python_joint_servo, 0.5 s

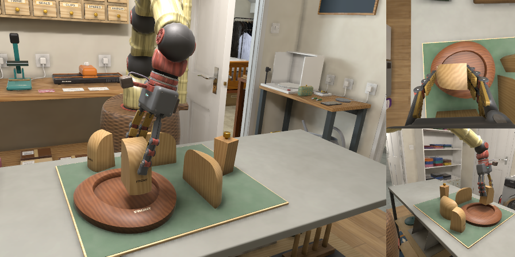R joints -7 33 14 72 -21 59 -93, 755 4 145, 9 -29 -95, -94 -34 1, 74. Torso joints 194. Base. Camera 1430 21 453, -94 15 -32, 14 99 6
arm.servo_j([-0.120, 0.577, 0.251, 1.252, -0.359, 1.023, -1.618])
arm.gripper.move(0.074)
torso.move(0.194)
base.move(0.000, 0.000, 0.000)

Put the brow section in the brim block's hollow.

arm.servo_j([-0.118, 0.583, 0.274, 1.268, -0.374, 0.957, -1.621])
arm.gripper.move(0.066)
